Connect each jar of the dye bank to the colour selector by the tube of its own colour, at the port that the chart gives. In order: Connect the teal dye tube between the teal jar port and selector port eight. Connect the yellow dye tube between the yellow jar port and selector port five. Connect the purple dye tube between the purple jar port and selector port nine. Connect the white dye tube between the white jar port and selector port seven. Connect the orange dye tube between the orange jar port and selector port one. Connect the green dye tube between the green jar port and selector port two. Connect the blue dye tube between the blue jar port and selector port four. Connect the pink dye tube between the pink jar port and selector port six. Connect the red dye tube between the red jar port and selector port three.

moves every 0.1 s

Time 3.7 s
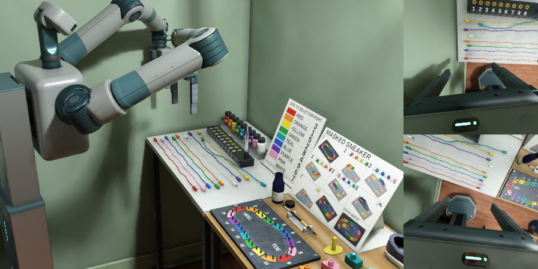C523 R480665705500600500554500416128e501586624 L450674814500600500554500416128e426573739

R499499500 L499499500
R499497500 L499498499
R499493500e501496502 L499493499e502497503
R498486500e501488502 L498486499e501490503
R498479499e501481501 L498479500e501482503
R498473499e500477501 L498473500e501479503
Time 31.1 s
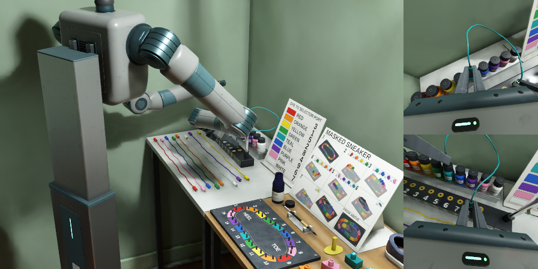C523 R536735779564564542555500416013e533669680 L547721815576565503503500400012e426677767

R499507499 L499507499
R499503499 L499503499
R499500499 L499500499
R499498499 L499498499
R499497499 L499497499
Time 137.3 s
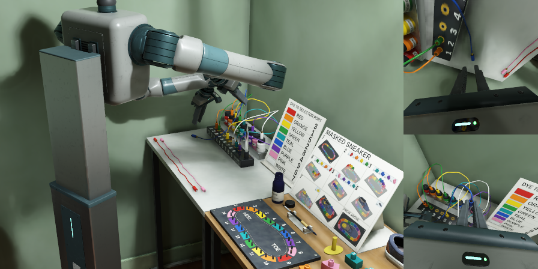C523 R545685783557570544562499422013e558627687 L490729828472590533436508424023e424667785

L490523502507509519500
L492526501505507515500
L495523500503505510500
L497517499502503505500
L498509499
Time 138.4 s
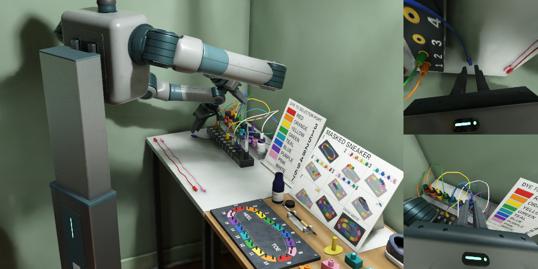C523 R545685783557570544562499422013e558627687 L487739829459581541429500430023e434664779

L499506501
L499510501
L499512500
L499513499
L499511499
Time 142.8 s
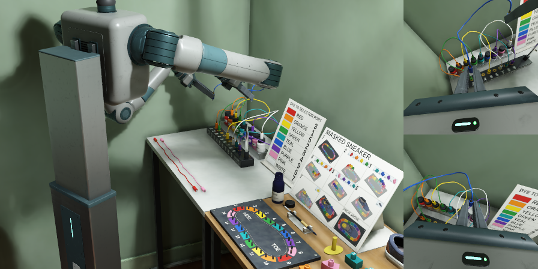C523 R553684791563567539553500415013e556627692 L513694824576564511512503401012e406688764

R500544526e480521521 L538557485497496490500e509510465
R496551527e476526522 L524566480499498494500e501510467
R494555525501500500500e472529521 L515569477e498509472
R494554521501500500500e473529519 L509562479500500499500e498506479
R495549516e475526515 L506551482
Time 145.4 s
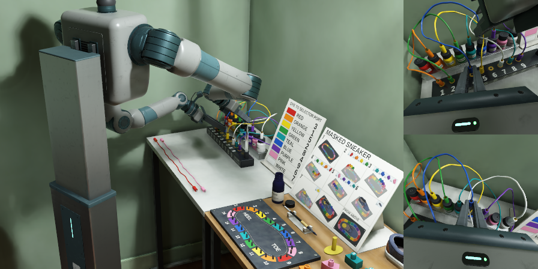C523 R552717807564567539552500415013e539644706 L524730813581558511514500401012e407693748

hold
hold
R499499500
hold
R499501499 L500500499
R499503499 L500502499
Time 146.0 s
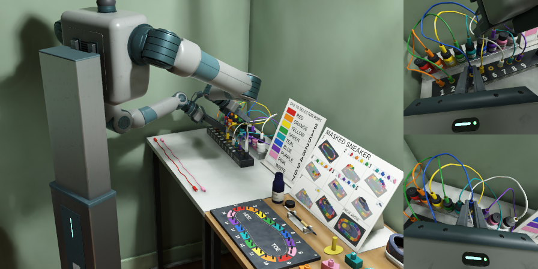C523 R552717807564567539552500415013e539644706 L525731813581558511514500401012e407693748

R499504497 L500504499
R499503495 L500506499
R499501493 L500507500
R499500493 L499508500
R499500495 L499509500501500501500
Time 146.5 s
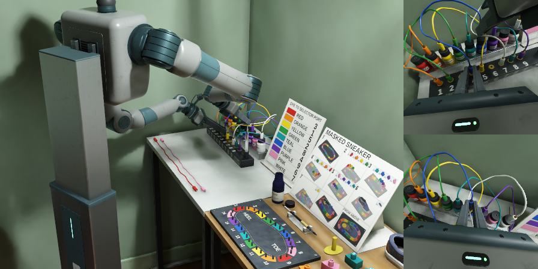C523 R552719805564567539552500415013e539645704 L525734813581558511514500401012e407693748

R498501497 L499510499
R499503499 L499512499
R499506500 L499514499
R500508500 L499514499
R499510500 L499514500
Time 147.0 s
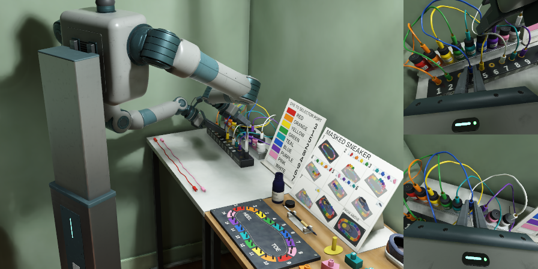C523 R551720804564566539552500415013e538646704 L525736813582556512514501401012e406693749

R500512500 L499511499499500502500
R500515500
R500515500499500502500 L499508499
R500513500 L499504499
L499501499
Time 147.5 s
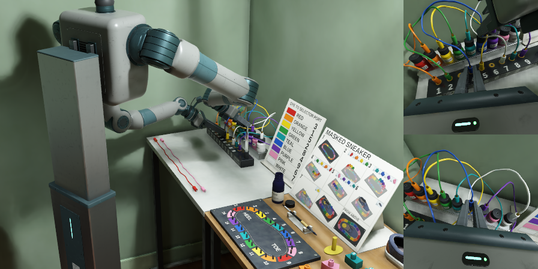C523 R552722804565565539552500415013e537648704 L525736813582557512514501401012e407693749

L499498499
R500509499 L499497499
R500505499e501496502
R500501499
R499499500
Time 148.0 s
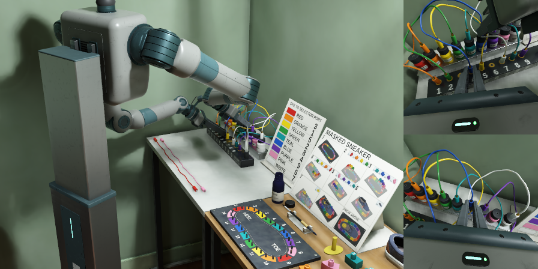C523 R552722804564566539552500415013e538647705 L525736813580558512514500401012e407692749

R499498500
hold
hold
R499498500500500500510 L499497499500500500510
R499498500500500500509 L499497499500500500509
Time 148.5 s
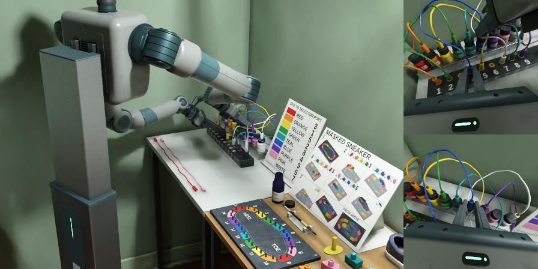C523 R552722805564567538552500415023e538646705 L525736813580559512514500401012e407692749

hold
hold
hold
hold
R498498498 L498500500
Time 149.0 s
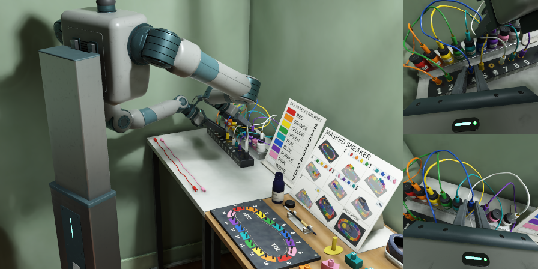C523 R551722804564567538552500415022e538646705 L525735813580558512514500401021e407692749

R493494496 L493496499
R486486491 L485490498
R474473484 L473482495501501501500
R464462478500499500500e511490495 L465476494502502503500
R455454474500498500500e512487496 L461475494505504507500
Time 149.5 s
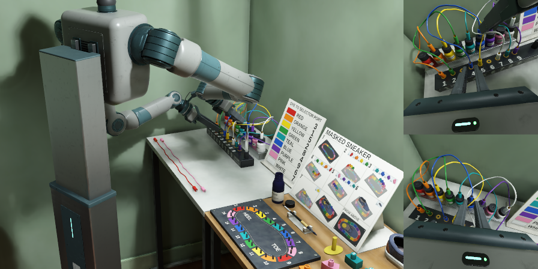C523 R542712799563567539553500415022e541644702 L515729812579560512513502401021e400695747

R453451471500496500500e511486498 L461479496507507510500
R451451470498495500500e509486500 L461486498509509514500
R453453468496494501500e508486501 L461491501511511516500
R458464462490491505500e510484498 L459495502513512519500
R465477454483489509500e515483491 L458498503514513521500
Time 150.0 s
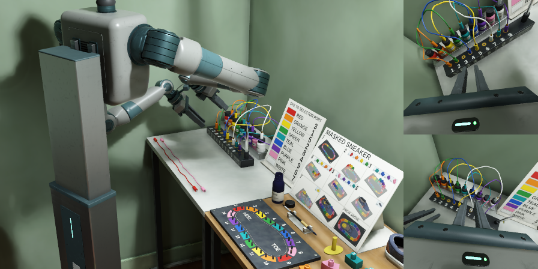C523 R521692784556572541562497421022e546638701 L497724812565575512496520402021e389696752

R473493447478487511500e518486483 L460500503514513521500
R480507442476486512500e519490477 L463501502514513520500
R484518439475486513500e518494473 L466503502513513519500
R486525437474486512500e515497474 L468503502513512519500
R485530436473486511500 L469504503514512518500
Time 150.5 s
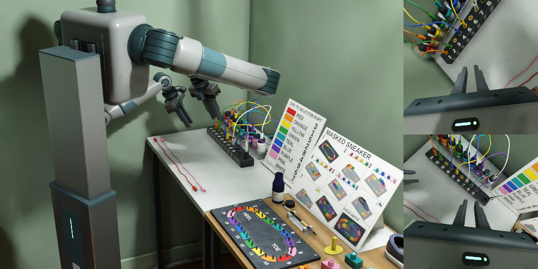C523 R513698758535591521579484440022e554634691 L482725813543588520469535412021e381693763

R485534436472486509500 L469504503515511518500
R484537437472486507500 L469506503515510517500e488496510
R484537438472485505500 L471507503516509516500
R484536440472484505500 L472508503517509515500
R485533443473484506500e496503505 L473508503518508515500
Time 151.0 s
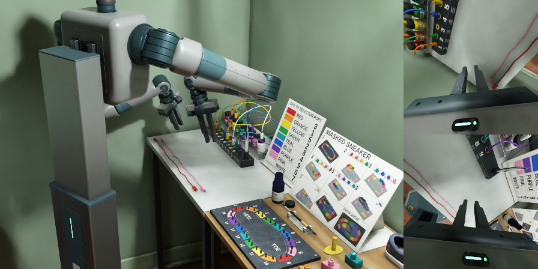C523 R507714731525596487591472470022e554638686 L468728815525590537446544428021e374692767

R486529446474483507500e498497509 L474508502518508516500
R488525449475483508500e497499508 L474507502516509517500
R489521452476482509500e495506505 L475505502514510520500
R490518454477483509500 L475503502511511523500
R491516457479483509500 L476502501509512526500
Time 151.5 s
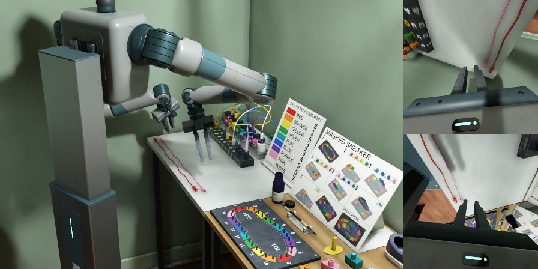C523 R502725709521588458598480506022e552640688 L457731816506584555424539448021e370690770

R491515461480484508500e492506510 L477501501507512528500
R492516464481485508500e490502517 L479503501505511528500
R493517469483486507500e488505517 L482506501503510527500
R494521475485488506500 L485512501502509523500
R495524481489491505500 L489515500502507519500
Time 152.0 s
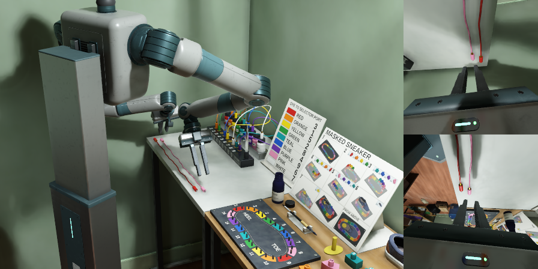C523 R499733695523577440595496531022e548643693 L449735817483577561407507464021e375687776

R497522488493494503500 L493515499502505512500
R498516494496497502500 L496512498
R499509498 L498507499501501502500
hold
hold
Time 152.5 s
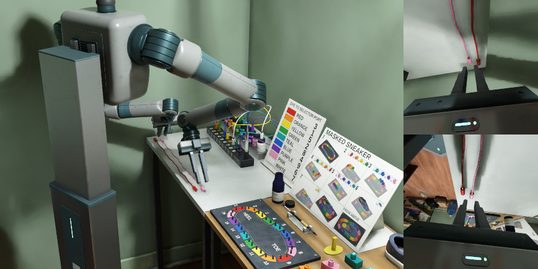C523 R498739693523574437594500535022e544648694 L448739817478574563405500468021e377687776

L500500499
hold
R499500499 L500500499
R500503499 L500503499
R500507498 L500507499
R500511498 L500511499
R500513498 L500513499
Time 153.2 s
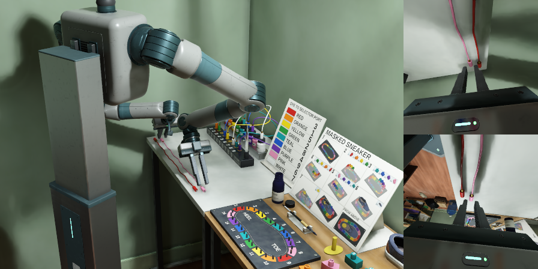C523 R498742693523574437594500534022e543649693 L448742817478574563405500468021e378688776

R500513499 L500512499
R499511499 L500511499
R499507499 L500507499
R499504499 L499504499
L500501499
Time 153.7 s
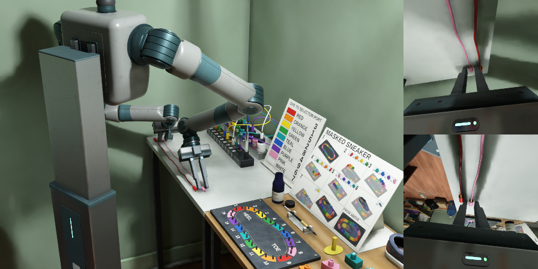C523 R498746693523574437594500534022e542652693 L448746817478574563405500468021e378688774

hold
hold
R500500500500500500479 L500499499500500500479
hold
hold
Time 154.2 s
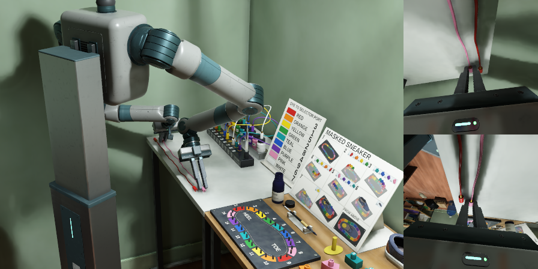C523 R498746693523574437594500534013e542652693 L448746817478574563405500468012e378688774

L499499500
hold
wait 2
R500492501502501499500 L501491498499500498500
R500483504505503498500 L502483496498499495500
R501473510510506497500 L506474494496497488500
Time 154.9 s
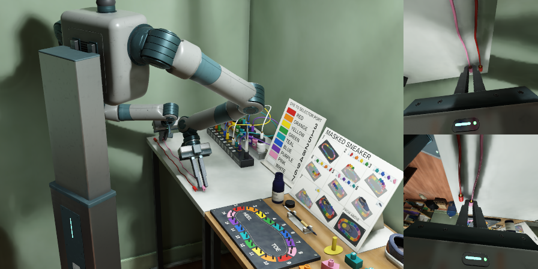C523 R498744694523576439594498533013e543650693 L449744817480576562405502467012e377688775

R503467516515510496500 L510470493494495481500
R505467520518513495500e524472488 L513470493492494475500
R507470521520514494500 L514473494491493473500
R508473522521514494500 L516477494490493472500
R509474523522515494500 L516478495490493472500
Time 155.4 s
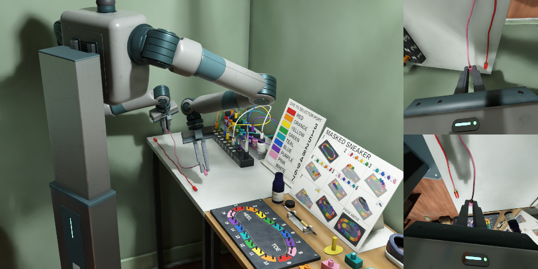C523 R501730702520588458598484513013e553640687 L454732814504586551415530457012e368688774

R510475524522515494500 L517478494489493472500
R510475525522516494500 L518477493488492473500
R511474527523516493500 L519476493487492473500
R512472529523516493500 L520474493486491474500e492505486
R514469531523517493500 L521471493484491476500e498506487
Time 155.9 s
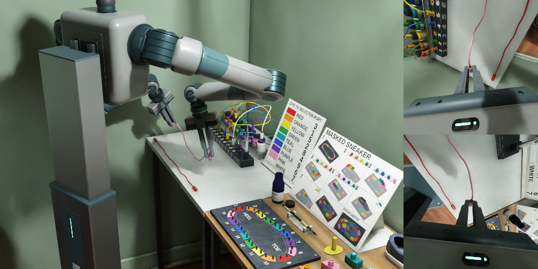C523 R506719714522596485595475482013e559633679 L463722811535586537439551439012e360690769

R515467533523518492500 L523468492482491477500e506506489
R516465535523518492500 L525465491481491479500
R518463538523518492500 L527463491479491480500
R522460541523518492500e503489502 L531460491478491482500
R526459543523519491500e503488506 L534459491477491484500
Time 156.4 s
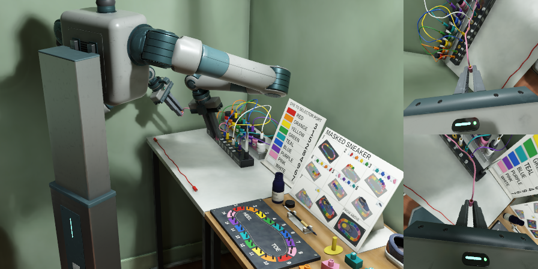C523 R514703731533594512582478447013e561629677 L475706808558579518466544417012e366692765

R532459545523519491500e503487506 L540460492477491486500
R538461546522519491500e502489506 L546461494478491488500
R546464548521518492500e503487503 L552467496480491490500
R551470547519517492500e503489502 L557473498482491492500
R556477546517515492500e502492501 L560485500485490494500
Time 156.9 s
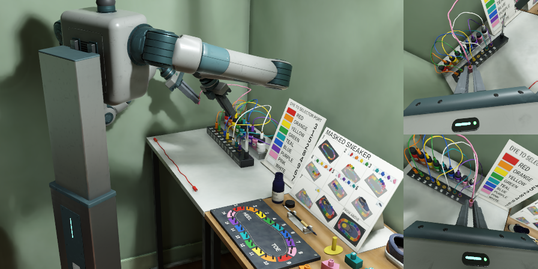C523 R532687752550582528560490421013e563623679 L496691806570571502484518403012e390691766

R558486545515513492500e501495502 L562496500488491496500
R556500545512512493500e497502507 L561514498491492498500
R551513543510511493500e492509514 L557529495493494498500
R539528539507509494500e487518519 L546547490495495499500
R526539533504507495500e482524524 L534558487497497498500
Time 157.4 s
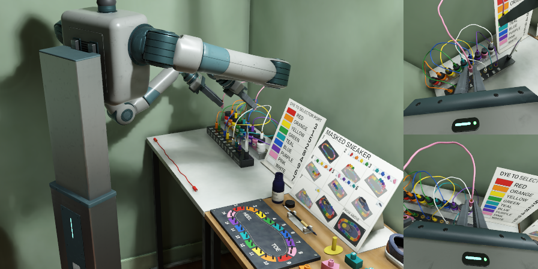C523 R556688772564571530543500410013e561625683 L523698804573568499495503400012e410688761

R514549527502506496500e478531524 L522565483498498498500
R506554521501504497500e476532523 L514565483499499498500
R500553515501502498500e477531519 L507558485
R498547510500501499500e480526514 L503547488500500499500
R496536506e485520509 L500533491
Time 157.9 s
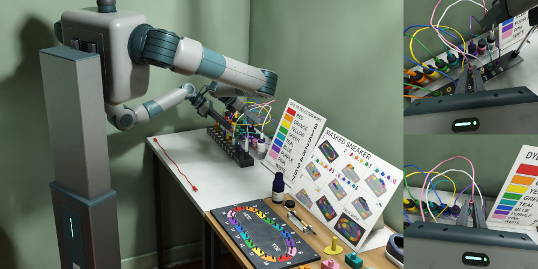C523 R561710782569567527536500407013e551637692 L530725798574567498497500400012e410691751

R497523503e490513506 L499520495
R497511501e495507503 L499509497
Re497503502
hold
L499499500
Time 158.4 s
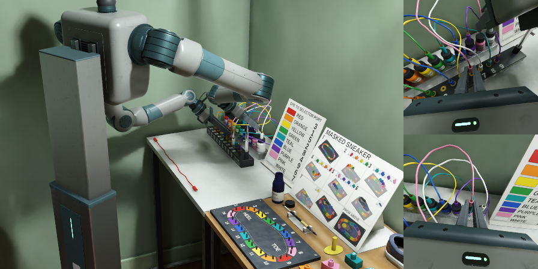C523 R560716783569567527537500407013e549640693 L531730796575567498497500400012e410691750

hold
hold
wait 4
R499502500501500499500 L498501501
R498505501 L498504501500500501500
R498507501 L498506501
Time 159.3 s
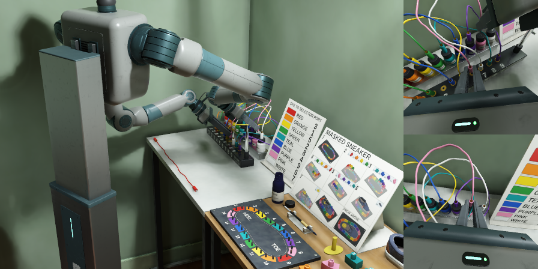C523 R560717783569567527537500407013e548641693 L530731797574567498497500400012e410691750

R498507501 L499506500
R499507500 L499507499
R499508500 L499508499
R499509499 L499509499
R499512500 L499510500
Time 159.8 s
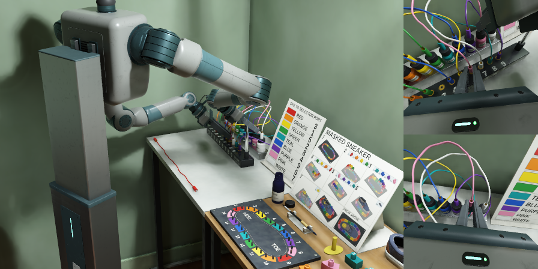C523 R560720783570566527536500407013e547643694 L530734797574567498497500400012e410691751

R499513500 L499513500
R499514500 L499514500
R499514500 L499514500
R499511500 L499512500
R499512500 L499511500
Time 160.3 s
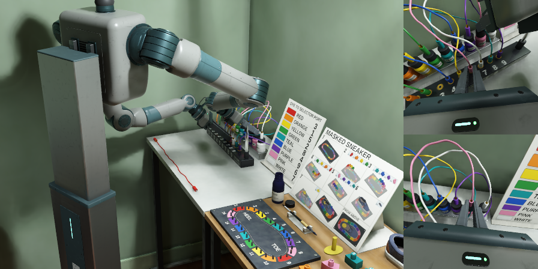C523 R560722783571565528536500407013e545645694 L530736797575566498497500400012e410691751

R499511500e500500501 L499510500
R499507500 L499506500
R499503500 L499502500
R499500500 L499499500
R499498500 L499497500
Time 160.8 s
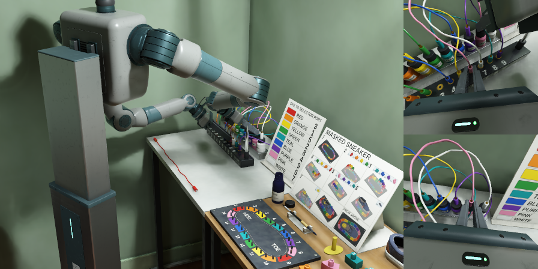C523 R560722783570566527536500407013e546644695 L531736797575567497497500400012e410691751

hold
hold
hold
R499498500500500500510 L499497500500500499510
R499498500500500500509 L498497501500500499509
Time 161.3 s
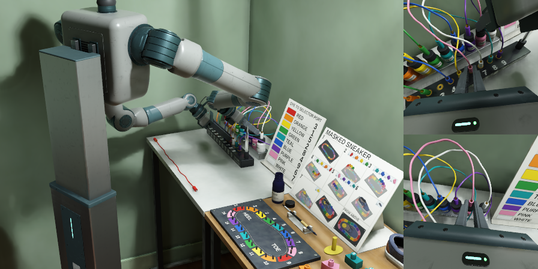C523 R560722783569567527536500407023e547644694 L531736797574567497497500400014e410691751

hold
L498499499
R496496498 L496497499
R490491495 L491493499500500501500
R479481491501499499500 L481485500
